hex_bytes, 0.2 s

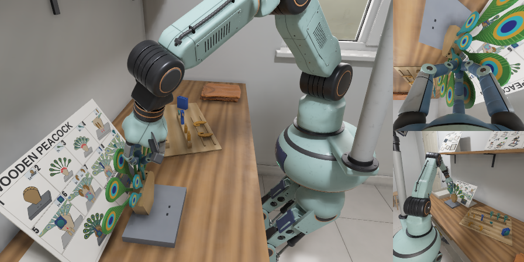R -131 365 465, -25 94 21, -96 -28 8, 0, tips 0 -10 145, 5 4 145, -5 5 145. Base. Camera 595, 1 52 85, 100 -2 0

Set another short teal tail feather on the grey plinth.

7FD80583C7517FA7F0C6E800800800800800800800800800800800800
